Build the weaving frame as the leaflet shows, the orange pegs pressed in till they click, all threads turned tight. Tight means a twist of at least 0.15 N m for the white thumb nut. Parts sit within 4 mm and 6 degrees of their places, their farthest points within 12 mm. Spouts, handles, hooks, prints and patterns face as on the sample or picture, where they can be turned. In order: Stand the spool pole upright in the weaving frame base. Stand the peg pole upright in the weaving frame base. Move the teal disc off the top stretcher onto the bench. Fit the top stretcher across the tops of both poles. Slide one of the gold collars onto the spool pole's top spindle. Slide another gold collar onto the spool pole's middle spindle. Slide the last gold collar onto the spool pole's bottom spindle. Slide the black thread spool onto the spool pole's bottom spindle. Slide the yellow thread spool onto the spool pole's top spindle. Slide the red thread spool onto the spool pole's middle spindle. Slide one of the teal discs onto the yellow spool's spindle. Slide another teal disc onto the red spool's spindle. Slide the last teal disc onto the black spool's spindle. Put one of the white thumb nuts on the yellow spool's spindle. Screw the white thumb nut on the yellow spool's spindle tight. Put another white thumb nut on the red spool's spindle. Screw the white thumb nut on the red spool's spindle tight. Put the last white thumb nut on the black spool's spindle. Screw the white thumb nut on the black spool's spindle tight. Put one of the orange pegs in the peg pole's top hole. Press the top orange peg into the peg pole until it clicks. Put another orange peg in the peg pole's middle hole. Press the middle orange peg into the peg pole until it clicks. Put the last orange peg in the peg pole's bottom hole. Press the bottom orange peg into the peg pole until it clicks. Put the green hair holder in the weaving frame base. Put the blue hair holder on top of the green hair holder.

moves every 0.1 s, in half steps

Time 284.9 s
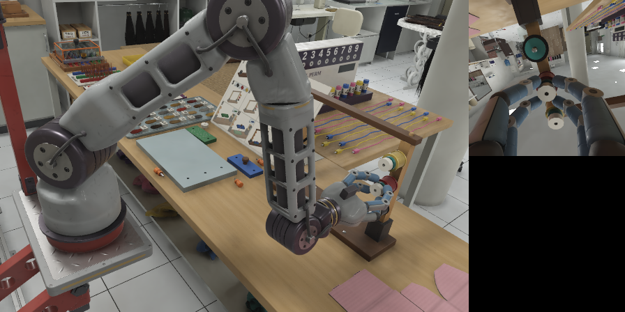C530 R586614419581501559442487580016t519484647i518516647m482516647r482484647e508522388

R500500500401498429500
R500500500403498430500
R500500500403498430500
R500500500401498429500
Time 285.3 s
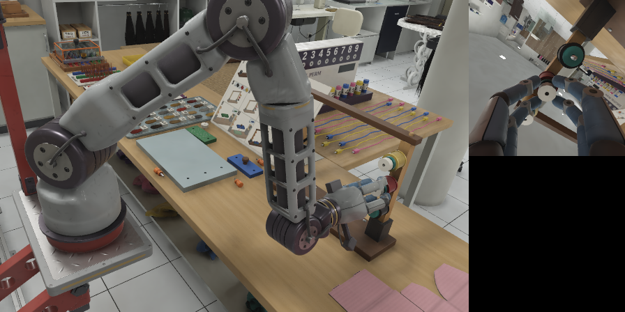C530 R586614419581501559457569558016t519484647i518516647m482516647r482484647e508522388

R500500500401498429500
R500500500403498430500
R500500500432498450500
R500500500470500479500
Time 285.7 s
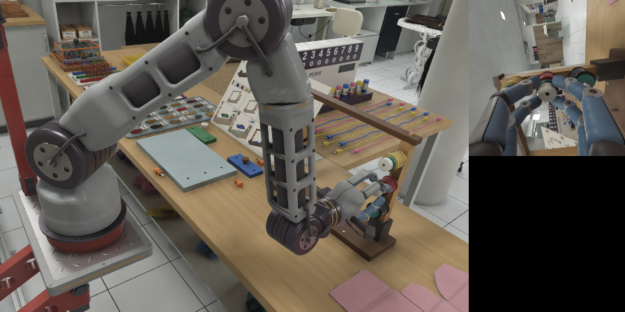C530 R586613419581501559493600507016t519484647i518516647m482516647r482484647e508522388

hold
hold
Rt500502500i500499500m500499500r500501500
Rt500505500i500496500m500495500r500505500
Rt500506500i500495500
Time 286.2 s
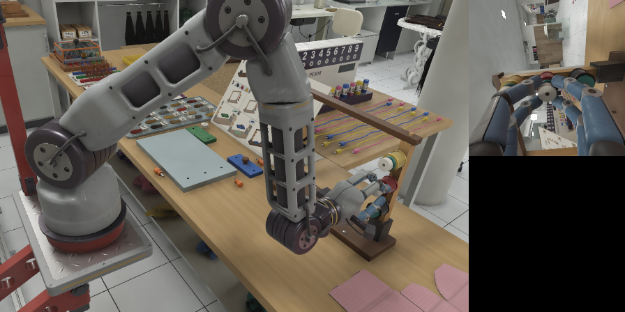C530 R586614419581502559494600506011t519487647i518514647m482514647r482486647e508522388

Rt500502500i500497500m500498500r500503500
Rt500505498i500493498m500493498r500506498
R500500500528500520500t500501500i500498500m500498500r500502500
R500500500568502550500
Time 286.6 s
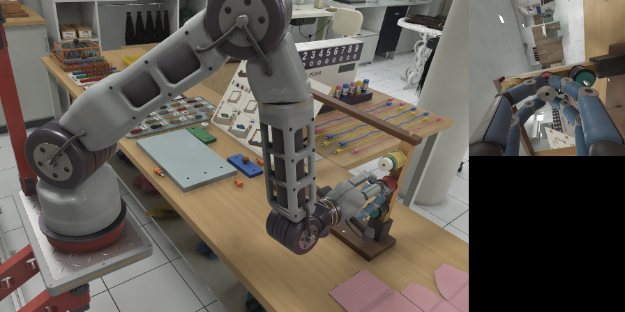C530 R586614419581502559483596521005t519490647i518510646m482511647r482490646e508522388

R500500500592502566500m500499500
R500500500597502570500
R500500500597502570500
R500498500599502571500
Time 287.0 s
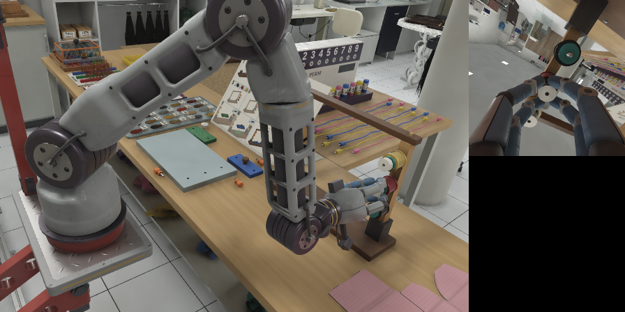C530 R586614419581502559446541573004t519490647i518510647m482510647r482490647e508522388

R500500500599502571500
R500500500599502571500
R500500500599502571500
R500498500599502571500
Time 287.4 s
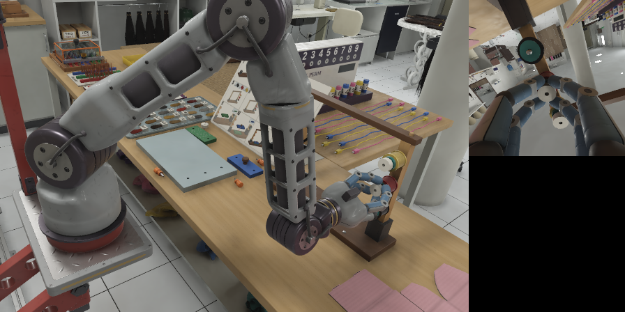C530 R586614419581501559448454572003t519490647i518509646m482510647r482490647e508522388

R500498500597502570500
R500500500597502570500r500501500
R500500500599502571500
R500500500599502571500
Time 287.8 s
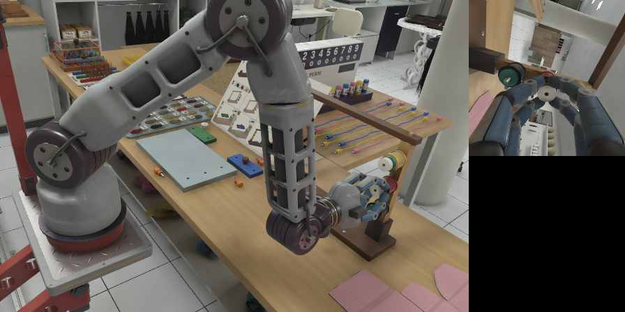C530 R586614419581501559490402516003t519490647i518509646m482510647r482490647e508522388

R500500500599502571500r500501499
R500500500599502571500i500502501
R500500500599502571500
R500500500599502571500
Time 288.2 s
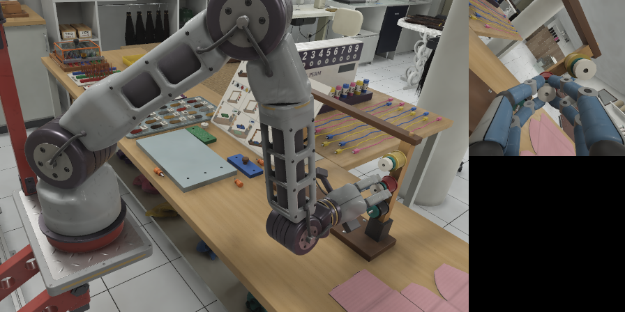C530 R586614419581501559539424448004t519490647i518510647m482510647r482490646e508522388

R500500500599502571500
R500500500597502570500i500501500
R500498500597502570500
R500498500599502571500
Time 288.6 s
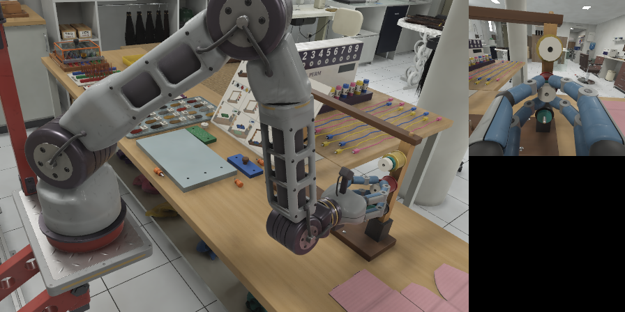C530 R586614419581501559559503419004t519490647i518510647m482510647r482490646e508522388

R500500500599502571500
R500500500599502571500
R500498500599502571500
R500498500597502570500
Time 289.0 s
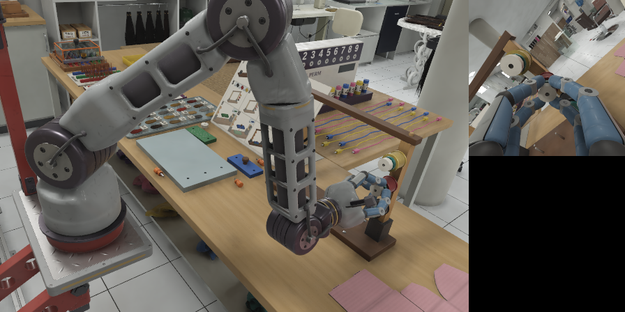C530 R586613419581501559535580451005t519490647i518511647m482510647r482490646e508522388

R500500500568502550500
R500500500530500523500
Ri500499499
hold
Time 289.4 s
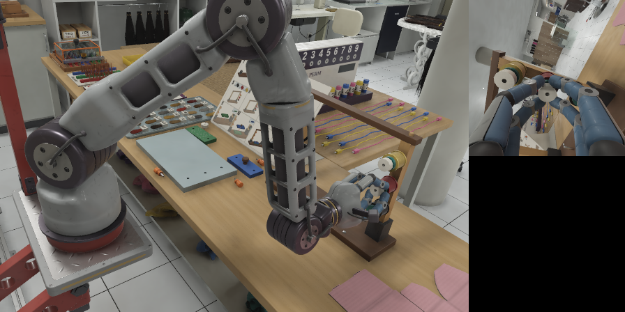C530 R586614419580502559520593470005t519490647i518511647m482510647r482490646e508522388

hold
R498500499499500497500t500499500m500500499r500499501
R498500499497500497500t500496499i500504500m500504499r500495501
R500500500494500498500t500492500i500508500m500509500r500490501
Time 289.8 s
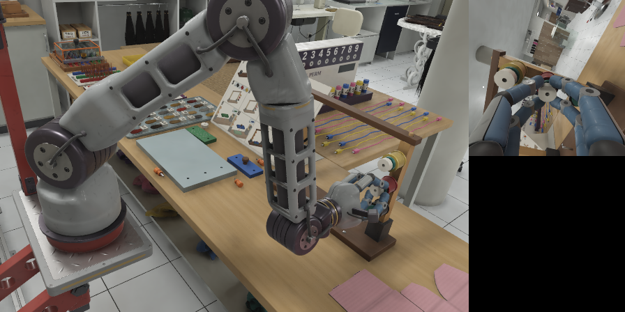C530 R586613419580501559522592468009t519488647i518512646m482512646r482488647e508522388

R500500500494500498500t500490500i500513500m500512500r500485500
R500500500495500496500t500489500i500513500m500512500r500487499
R500500500490500492500i500508500r500493499
R500500500458500470500i500503500m500504500r500497500
